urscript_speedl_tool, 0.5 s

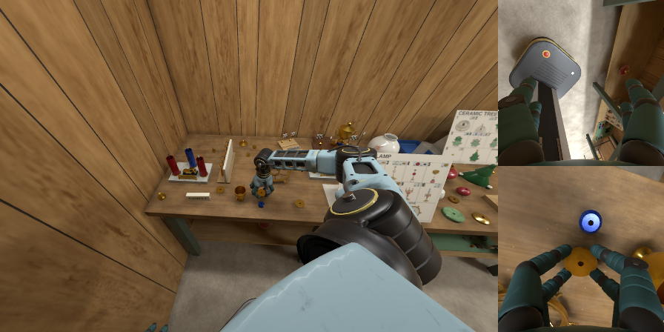R 61 662 480, 0 100 0, -98 0 -20, 23, tips 19 -19 130, 19 20 131, -19 19 130, -19 -21 131. L -254 665 -57, 21 92 33, 4 -34 94, 112, tips 19 66 131, 19 -66 131, -19 -66 131, -19 66 131. Base. Head -42 45. Camera 1458, 0 71 71, 100 0 0

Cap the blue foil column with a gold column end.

speedl(in_tool([-0.040, 0.000, -0.201, 0.01, 0.01, -0.27]), a=5) # right
rq_move(238) # right
set_thumb([0.000, 0.000, 0.000]) # right
set_index([0.000, 0.000, 0.000]) # right
set_middle([0.000, 0.000, 0.000]) # right
set_ring([0.000, 0.000, 0.000]) # right
speedl(in_tool([0.000, 0.000, 0.000, 0.00, 0.00, 0.00]), a=5) # left
rq_move(0) # left
set_thumb([0.000, 0.000, 0.000]) # left
set_index([0.000, 0.000, 0.000]) # left
set_middle([0.000, 0.000, 0.000]) # left
set_ring([0.000, 0.000, 0.000]) # left
set_base([0.000, 0.000, 0.000])
set_head([0.00, 0.00])
